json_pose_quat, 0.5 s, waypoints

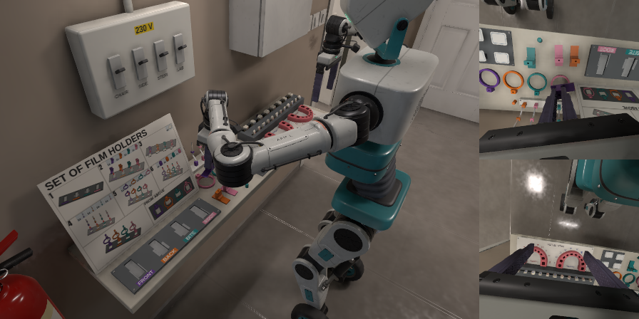R 289 -200 222, 0 0 -100, 0 100 0, 128. L 464 311 95, 14 3 -99, -24 97 0, 12. Base. Camera -111 930 795, 45 -63 -63, -81 -59 2
{"right": {"position": [0.289, -0.200, 0.222], "rotation": [0.000, 0.000, -1.000, -0.001], "gripper": 0.128}, "left": {"position": [0.464, 0.311, 0.095], "rotation": [0.069, -0.118, 0.991, 0.009], "gripper": 0.012}, "base": [0.000, 0.000, 0.000]}

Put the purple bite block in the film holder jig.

{"right": {"position": [0.289, -0.200, 0.223], "rotation": [0.000, 0.000, -1.000, 0.000]}, "left": {"position": [0.440, 0.488, 0.086], "rotation": [0.063, -0.396, 0.916, 0.032], "gripper": 0.000}}
